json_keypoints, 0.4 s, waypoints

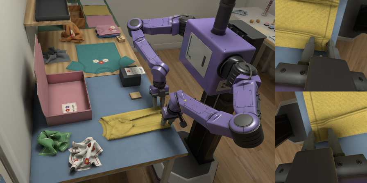R 297 10 28, 1 26 -97, 100 -2 0, 32. L 300 129 27, 0 -26 -97, -100 2 0, 31. Base. Camera 750 825 896, -28 -71 -64, -95 31 7
{"right": {"points": [296.2, -21.2, 143.5, 271.5, 10.5, 27.5, 323.3, 9.4, 27.7]}, "left": {"points": [300.1, 160.1, 143.2, 274.5, 129.7, 27.1, 325.3, 128.9, 27.3]}, "base": [0.0, 0.0, 0.000]}

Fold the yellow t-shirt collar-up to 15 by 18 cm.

{"right": {"points": [296.1, -20.9, 133.8, 271.9, 10.8, 17.8, 322.6, 9.7, 18.0]}, "left": {"points": [300.0, 160.0, 134.3, 274.5, 129.5, 18.3, 325.2, 128.7, 18.4]}, "base": [0.1, 0.0, 0.000]}
